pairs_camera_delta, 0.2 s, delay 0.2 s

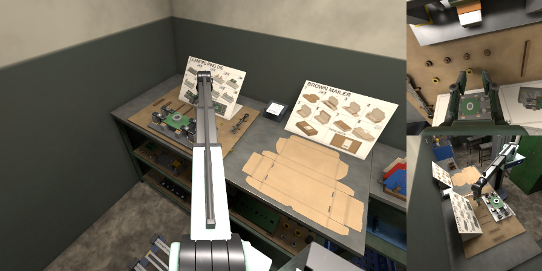R 3 -146 1181, 0 72 69, -73 -48 49, 34. Base. Camera 792, 0 -72 -70

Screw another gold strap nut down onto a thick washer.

position x=+19 y=+11 z=+12 rotation rx=+0.0 ry=-5.1 rz=-5.5 | base forward=+0 left=+0 turn_left=+0.0
